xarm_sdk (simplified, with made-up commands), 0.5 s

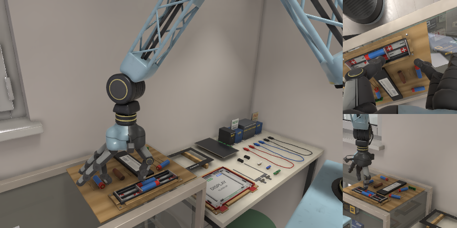R 623 199 65, 2 6 -100, 51 86 6, 77, tips 0 -51 176, 30 125 157, 0 49 178, -30 125 157. Camera 106 544 465, 65 -69 -31, -73 -69 1
arm.set_servo_cartesian([623.1, 198.9, 65.0, 176.4, -0.5, 149.1])
arm.set_gripper_position(428)
arm.move_thumb(0.0, -51.2, 176.2)
arm.move_index(30.3, 124.9, 156.7)
arm.move_middle(0.0, 48.8, 177.9)
arm.move_ring(-30.3, 124.9, 156.7)

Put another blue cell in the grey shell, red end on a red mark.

arm.set_servo_cartesian([703.9, 225.0, 64.4, 178.0, 0.0, 97.6])
arm.set_gripper_position(425)
arm.move_thumb(0.0, -50.7, 176.0)
arm.move_index(30.3, 124.8, 156.8)
arm.move_middle(0.0, 48.9, 177.8)
arm.move_ring(-30.3, 124.8, 156.8)
